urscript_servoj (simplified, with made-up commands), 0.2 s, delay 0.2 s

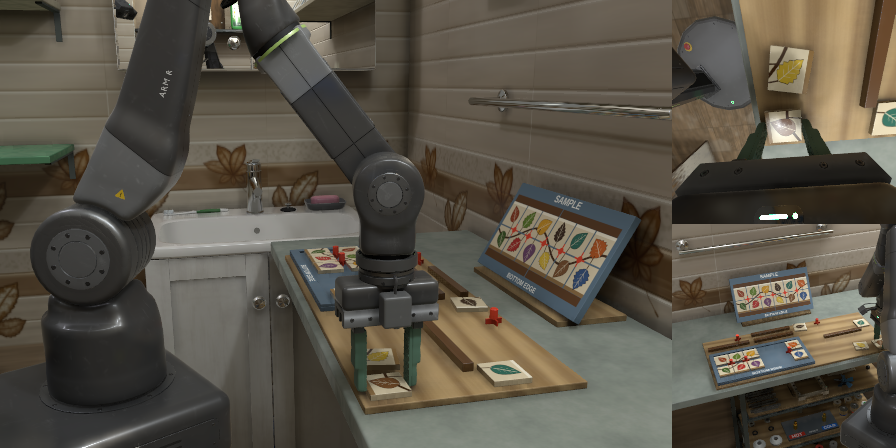R joints 40 30 112 0 37 -103, 291 -275 877, 0 0 -100, 89 -45 0, 50. Torso joints 440. Base. Camera -188 -773 1215, 62 76 -22, 77 -63 -1
servoj([0.6904, 0.5261, 1.9615, 0.0017, 0.6516, -1.7936])
rq_move(140)
set_torso([0.440])
set_base([0.000, 0.000, 0.0000])

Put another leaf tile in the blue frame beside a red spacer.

servoj([0.6810, 0.4654, 1.9462, 0.0013, 0.7272, -1.7840])
rq_move(143)
set_base([0.000, 0.000, -0.0001])
